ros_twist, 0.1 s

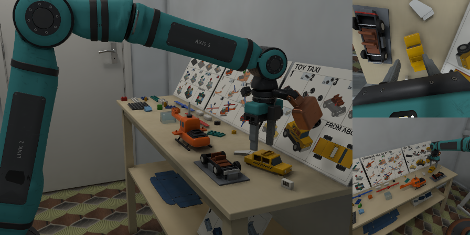R 735 -96 876, 0 1 -100, 96 28 0, 58. Camera 162 -875 1202, 36 90 -26, 92 -38 -2

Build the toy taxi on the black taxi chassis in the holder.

twist: {linear: {x: 0.010, y: -0.005, z: -0.009}, angular: {x: 0.00, y: 0.00, z: 0.04}}
gripper: {position: 0.058}
